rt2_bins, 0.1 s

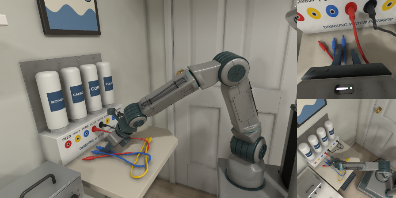R 611 204 16, 64 -11 -76, -17 -98 0, 30. Base. Camera 215 768 424, 33 -90 -29, -94 -33 -6

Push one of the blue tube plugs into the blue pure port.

0 134 128 128 128 128 128 186 128 128 128
